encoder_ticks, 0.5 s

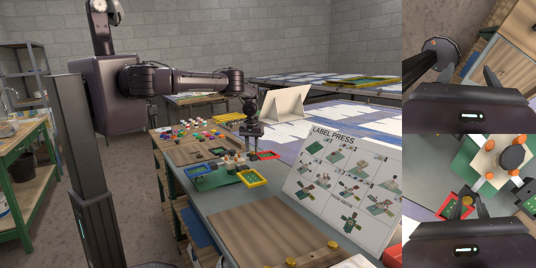R joints 82 28 -101 56 -74 2 100, 600 -240 112, 0 0 -100, -32 95 0, 33. L joints 123 70 -131 130 -76 2 59, 356 288 212, 0 0 -100, 100 5 0, 70. Torso joints 813. Base. Camera -350 -961 575, 63 72 -29, 73 -67 -9
2986,2367,903,2683,1202,2070,3187,33,3447,2847,559,3523,1185,2070,2718,70,813,0,0,2048

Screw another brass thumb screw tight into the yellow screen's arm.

3099,2527,777,2882,1240,2129,3099,33,3445,2846,558,3523,1187,2068,2718,70,814,0,0,2048
